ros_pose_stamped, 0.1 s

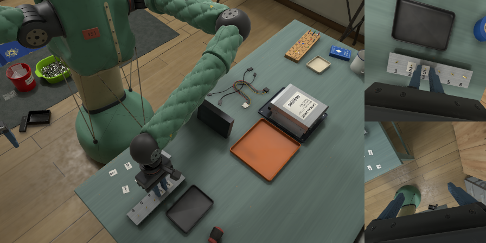R 592 -503 248, 0 0 -100, 0 -100 0, 110. L 842 -143 30, 23 5 -97, 23 -97 0, 20. Camera 1177 -319 919, -47 35 -81, 57 82 3
right_pose: {position: {x: 0.5925, y: -0.5028, z: 0.2479}, orientation: {x: -1.000, y: 0.000, z: 0.001, w: 0.001}}
right_gripper: {position: 0.1100}
left_pose: {position: {x: 0.8421, y: -0.1435, z: 0.0298}, orientation: {x: -0.986, y: -0.113, z: -0.120, w: 0.014}}
left_gripper: {position: 0.0199}

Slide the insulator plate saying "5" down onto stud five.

right_pose: {position: {x: 0.5927, y: -0.5027, z: 0.2479}, orientation: {x: -1.000, y: -0.001, z: 0.001, w: 0.001}}
left_pose: {position: {x: 0.8455, y: -0.1430, z: 0.0381}, orientation: {x: -0.992, y: -0.114, z: -0.047, w: 0.006}}
left_gripper: {position: 0.0187}
